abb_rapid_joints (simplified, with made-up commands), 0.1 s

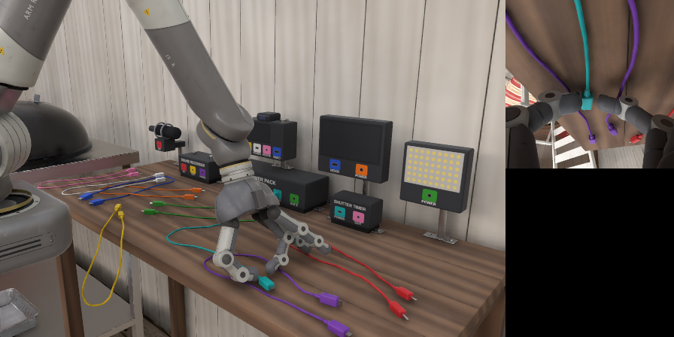R joints 39 22 6 130 -60 31 21, 387 -323 15, -2 -36 -93, 96 -25 8, 17, tips 0 -21 158, 30 125 157, 0 19 160, -30 125 157. Torso joints 718. Base. Camera -116 -783 392, 70 67 -25, 69 -72 0
MoveAbsJ [39.3,21.7,6.2,130.0,-59.8,30.9,20.6], v10, fine, tool0;
g_MoveTo 16.7;
Set_thumb [0.0,-21.4,158.2];
Set_index [30.3,124.9,156.8];
Set_middle [0.0,18.6,159.8];
Set_ring [-30.3,124.6,156.9];
Set_torso [718.4];
Set_base [0.0,0.0,0.0];

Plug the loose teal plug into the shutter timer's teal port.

MoveAbsJ [38.4,22.9,5.1,130.2,-61.4,29.5,23.1], v80, fine, tool0;
Set_thumb [0.0,-21.8,157.6];
Set_index [30.3,125.0,157.0];
Set_middle [0.0,18.9,160.0];
Set_ring [-30.3,124.6,156.8];
